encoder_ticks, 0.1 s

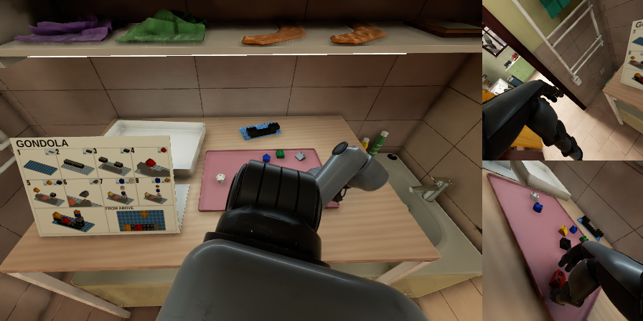R joints 6 -1 125 128 36 -113 -63, -52 -536 31, 0 0 -100, 73 -68 0, 47, tips 17 15 124, 26 79 125, 6 78 125, -13 40 66. L joints 73 58 -46 123 64 -98 72, 551 87 349, 0 0 -100, -100 0 0, 96, tips 17 13 122, 29 -106 123, 6 -107 125, -18 -107 121. Torso joints 676. Base. Head -75 45. Camera 71 -79 594, 19 -69 -70, -96 -27 0
2113,2042,3467,3506,2454,758,1334,47,17,15,124,26,79,125,6,78,125,-13,40,66,2884,2712,1525,3444,2776,930,2867,96,17,13,122,29,-106,123,6,-107,125,-18,-107,121,676,0,0,2048,1199,2556

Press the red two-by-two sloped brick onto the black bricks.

2112,2042,3467,3506,2454,758,1334,47,17,15,124,26,78,125,6,78,125,-13,41,66,2883,2712,1525,3444,2776,930,2867,96,17,13,122,29,-106,123,6,-107,125,-18,-107,121,676,0,0,2048,1199,2556
